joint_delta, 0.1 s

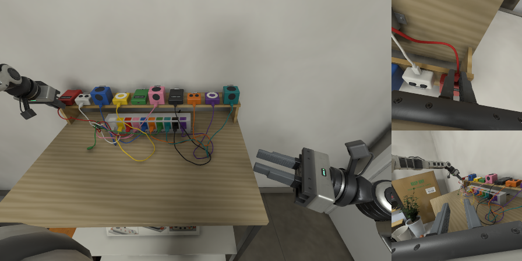R joints 21 32 -33 108 117 -53 110, 383 4 209, -1 100 0, 100 1 0, 29. L joints 52 84 -66 45 108 -45 -20, 405 764 123, 51 25 -82, -44 90 0, 11. Torso joints 465. Base. Head 25 42. Camera 116 35 505, 67 31 -67, 42 -91 0

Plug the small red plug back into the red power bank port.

R500500500501500500500500 L496505499505504502500489 B500500500
